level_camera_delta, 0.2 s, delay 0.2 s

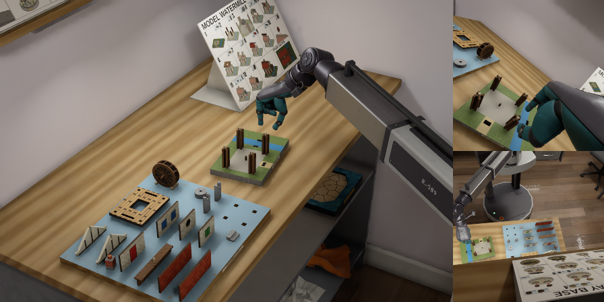R 98 987 1600, -7 100 -5, -89 -3 45, 11, tips 15 26 122, 16 69 123, 6 36 87, -9 31 78, -18 32 70. Base. Camera 1954, -1 56 83, 100 2 0

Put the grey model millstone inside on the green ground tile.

R500500500500500500538t500476502i504524499m499530530r500500499l500501501 B500500500
